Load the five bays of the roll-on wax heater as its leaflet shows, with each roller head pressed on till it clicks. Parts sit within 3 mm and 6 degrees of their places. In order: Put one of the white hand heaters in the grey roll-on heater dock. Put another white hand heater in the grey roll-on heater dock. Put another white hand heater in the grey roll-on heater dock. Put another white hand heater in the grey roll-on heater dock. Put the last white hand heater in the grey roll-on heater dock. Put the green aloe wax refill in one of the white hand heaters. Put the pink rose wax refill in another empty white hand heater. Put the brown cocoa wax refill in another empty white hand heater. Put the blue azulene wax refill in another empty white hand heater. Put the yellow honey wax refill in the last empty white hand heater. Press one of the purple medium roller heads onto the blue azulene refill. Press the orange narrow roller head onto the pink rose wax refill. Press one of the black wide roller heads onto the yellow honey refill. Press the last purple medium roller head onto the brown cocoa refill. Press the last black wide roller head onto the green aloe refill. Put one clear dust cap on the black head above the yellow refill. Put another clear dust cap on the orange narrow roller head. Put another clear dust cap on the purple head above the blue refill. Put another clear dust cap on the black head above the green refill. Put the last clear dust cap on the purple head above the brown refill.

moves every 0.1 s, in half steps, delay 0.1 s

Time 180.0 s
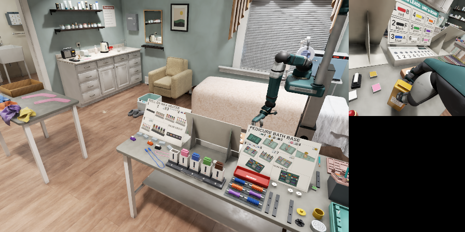C528 R661715594505594465401500487022t515527625i521564626m504564626e688579621

Rt502519494i499490496m500494497
R500498500
R501484504i499489497m500493498
R500466510500502500500t501517495
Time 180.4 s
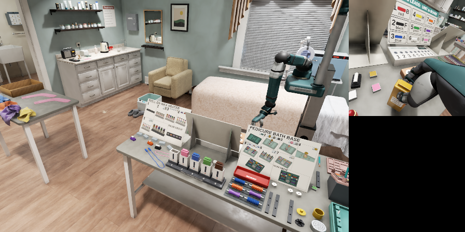C528 R661715594505594465401500487019t515530624i520563625m504563625e688578621

R496438525500506500500
R496416535500508500500
R497402541500510500500
R498400543500510500500
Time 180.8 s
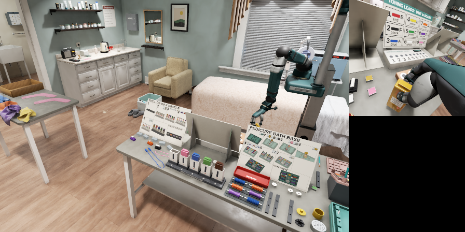C528 R660701600503594465400500491019t515529624i520563625m504563626e691562628

R498398543500510500500
R498398543500510500500
R500396545500510500500
R502398544502510500500
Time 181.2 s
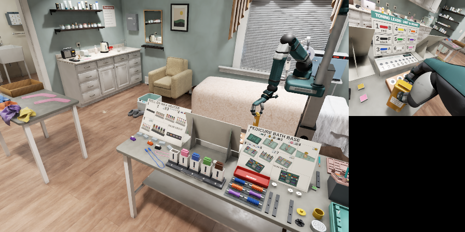C528 R659680609500594465400500498019t515529624i520563625m504563626e701542638

R502398542502510500500
R502398542500510500500
R502396542500510500500
R504396542502510498500
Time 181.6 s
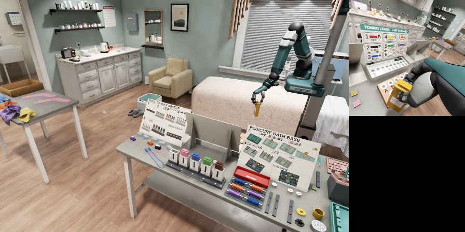C528 R660659617498594465400500505019t515529624i520563625m504563626e719526650

R505396542502510498500
R505398542500510500500
R505400540500510500500
R505406538500508500500
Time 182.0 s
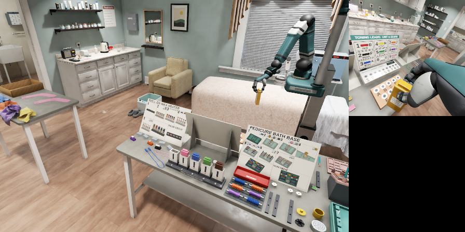C528 R661638626495594465401500513019t515529624i520563625m504563626e743517661

R503426530502506500500
R502450520502504500500
R500474510
hold
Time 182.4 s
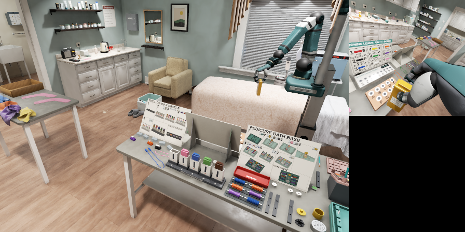C528 R662624631494594466401500517019t515529624i520563625m504563626e755515665

hold
hold
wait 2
B504500500
B511500498
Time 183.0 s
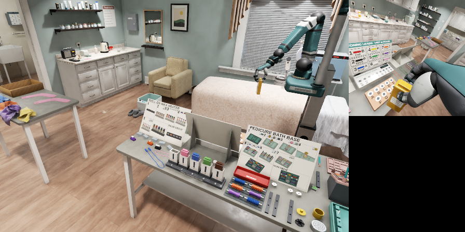C528 R662624632494594466401500517019t515529624i520563625m504563626e755515665

Rt500516495m501493497 B521500496
B529500493
B538500492
R498500500 B545500490
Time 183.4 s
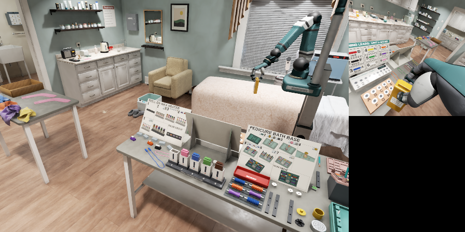C528 R653624638494594466402500518019t515529624i520563625m504563626e746515671

B552499489
B558499487
B563499488
B567499488
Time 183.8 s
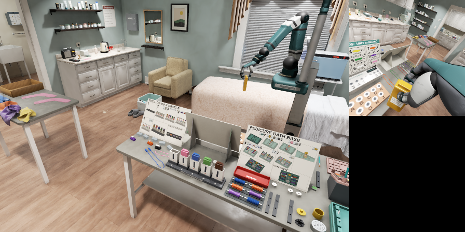C528 R634624653493594466402500521019t515529624i520563625m504563626e726515684

B571499486
B573499486
B574499485
B574499485
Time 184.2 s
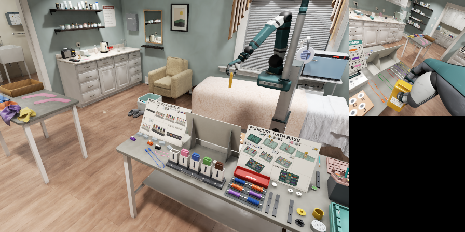C528 R608624674491594466403500525019t515529624i520563625m504563626e702515702

B574499485
B572499486
B568499486
B564499487
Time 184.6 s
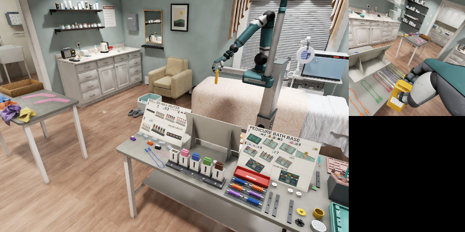C528 R583624697490594467404500529019t515529624i520563625m504563626e678515720

B559499489
B553500490
B545500492
B538500492
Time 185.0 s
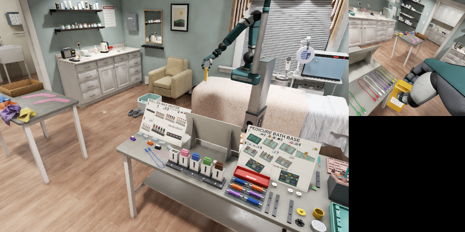C528 R564624716489594467405500532019t515529624i520563625m504563626e661515735

B530500493
B522500495
B513500497
hold
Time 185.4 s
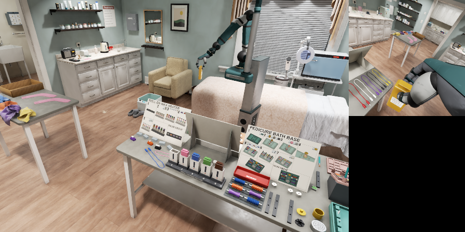C528 R555624725488594467406500534019t515529624i520563625m504563626e654515741

hold
hold
hold
hold
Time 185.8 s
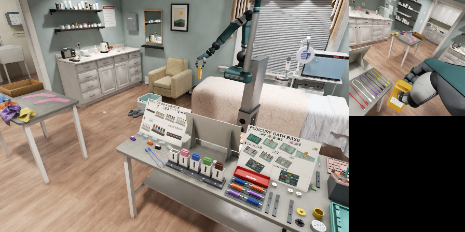C528 R556624725488594467406500534019t515529624i520563625m504563626e654515741

hold
B504500500
B509500501
B516500502
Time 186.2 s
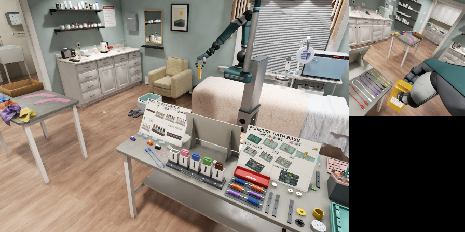C528 R555624725488594468406500534019t515529624i520563625m504563626e652515742

B522500503
B528500504
B534500505
Rt502516495i500489496m500493497 B539500506
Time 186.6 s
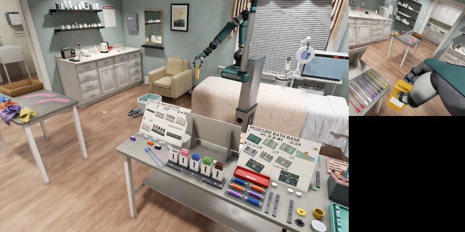C528 R548624731488594467406500533019t515529624i520563625m504563626e644515749

B545500506
B549500507
B554500507
B558501508
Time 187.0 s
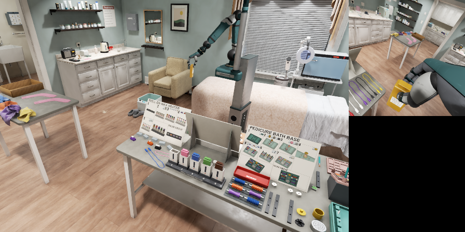C528 R533624741489594467405500532019t515529624i521563625m504563625e629515762

B562501509
B566501508
B569501507
B572501509
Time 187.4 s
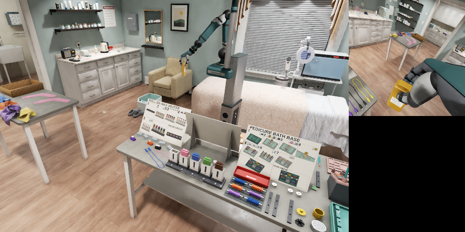C528 R513624755490594467404500529019t515529624i521563625m504563625e607515778

B573501509
B575501509
B577501509
B578501509
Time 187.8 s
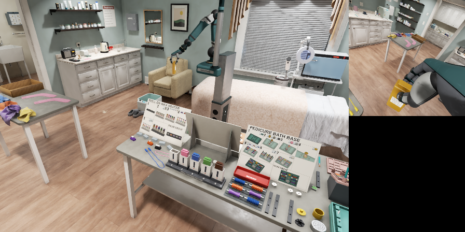C528 R489624770491594467404500526019t515529624i521563625m504563625e582515796

B578501509
B577501509
B576501509
B575500509
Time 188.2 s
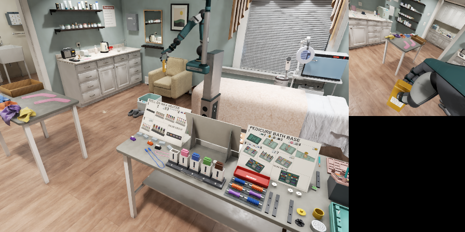C528 R463624786492594466403500524019t515529624i521563625m504563625e555515815

B574500509
B571501510
B568501511
B565501508
